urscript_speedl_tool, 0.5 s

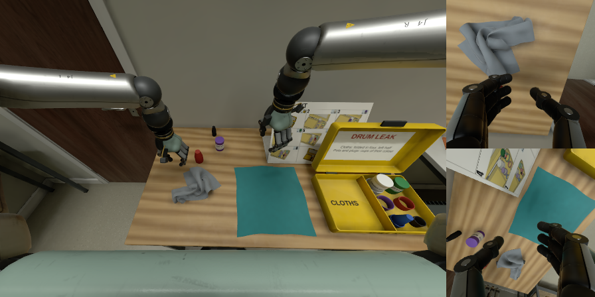R 174 421 370, 0 100 1, 49 1 -87, 58, tips 0 -39 145, 23 37 147, 0 37 147, -23 36 146. L -197 518 348, 0 100 0, -100 0 0, 31, tips 0 25 145, 23 -23 146, 0 -24 147, -23 -23 146. Base. Head 0 52. Camera 650, 0 79 61, 100 0 0

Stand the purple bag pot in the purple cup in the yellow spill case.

speedl(in_tool([-0.091, -0.197, 0.075, 0.00, 0.00, 0.00]), a=5) # right
rq_move(138) # right
set_thumb([0.000, 0.000, 0.000]) # right
set_index([0.000, 0.000, 0.000]) # right
set_middle([0.000, 0.000, 0.000]) # right
set_ring([0.000, 0.000, 0.000]) # right
speedl(in_tool([-0.001, 0.002, 0.001, 0.00, 0.00, 0.00]), a=5) # left
rq_move(192) # left
set_thumb([0.000, 0.000, 0.000]) # left
set_index([0.000, 0.000, 0.000]) # left
set_middle([0.000, 0.000, 0.000]) # left
set_ring([0.000, 0.000, 0.000]) # left
set_base([0.000, 0.000, 0.000])
set_head([0.00, 0.00])
